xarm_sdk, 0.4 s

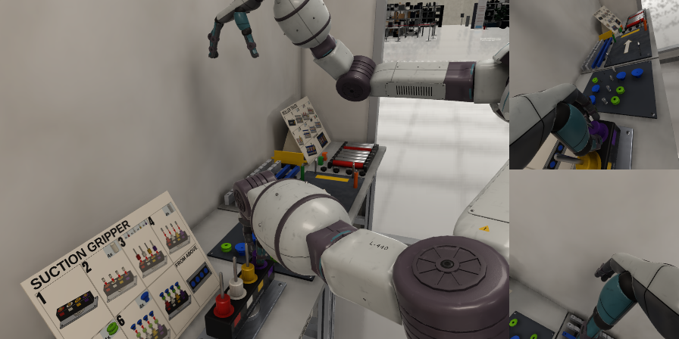R 835 -53 584, 0 0 -100, 100 0 0, 119, tips 21 -14 152, 30 130 154, 6 130 155. L 625 269 113, -1 -1 -100, -63 78 0, 27, tips 20 -34 153, 34 -83 154, 8 -80 153. Base. Camera 262 1032 670, 40 -84 -36, -91 -42 -4
right.set_servo_cartesian([835.0, -53.2, 584.1, 179.8, 0.2, 90.0])
right.set_gripper_position(850)
right.move_thumb(21.3, -13.6, 151.9)
right.move_index(29.9, 129.6, 153.6)
right.move_middle(5.7, 130.2, 154.5)
left.set_servo_cartesian([625.2, 268.7, 112.7, 179.8, -0.7, -141.0])
left.set_gripper_position(194)
left.move_thumb(19.6, -34.3, 153.0)
left.move_index(33.9, -83.4, 154.2)
left.move_middle(7.7, -80.4, 153.2)
base.move(0.0, 0.0, 0.0)

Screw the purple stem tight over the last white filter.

right.set_servo_cartesian([836.0, -53.3, 582.2, 179.8, 0.2, 90.0])
left.set_servo_cartesian([624.3, 268.1, 111.1, 179.6, -0.2, -108.8])
left.set_gripper_position(189)
left.move_thumb(21.5, -35.1, 152.3)
left.move_index(33.9, -82.1, 154.2)
left.move_middle(7.7, -81.2, 153.1)
